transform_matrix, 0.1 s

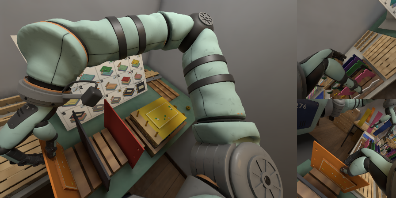R 372 -4 149, -24 -4 -97, -5 100 -3, 0, tips 14 36 104, 18 46 105, 4 45 105. L 430 271 233, 0 0 -100, -100 0 0, 81, tips 13 10 103, 18 -89 104, 3 -90 105. Base. Head -44 32. Camera 223 -62 413, 41 -60 -69, -66 -72 22
right matrix: -0.969 -0.047 -0.244 0.372 -0.038 0.998 -0.041 -0.004 0.246 -0.030 -0.969 0.149; gripper: 0.000; thumb: 0.014 0.036 0.104; index: 0.018 0.046 0.105; middle: 0.004 0.045 0.105
left matrix: 0.001 -1.000 -0.001 0.430 -1.000 -0.001 -0.003 0.271 0.003 0.001 -1.000 0.233; gripper: 0.081; thumb: 0.013 0.010 0.103; index: 0.018 -0.089 0.104; middle: 0.003 -0.090 0.105
base: 0.000 0.000 0.000
head: -0.772 0.550

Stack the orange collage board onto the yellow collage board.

right matrix: -0.969 -0.046 -0.244 0.372 -0.037 0.998 -0.042 -0.004 0.246 -0.031 -0.969 0.163; thumb: 0.018 0.057 0.093; index: 0.017 0.034 0.099; middle: 0.004 0.038 0.101
left matrix: 0.000 -1.000 -0.001 0.430 -1.000 0.000 -0.002 0.271 0.002 0.001 -1.000 0.233
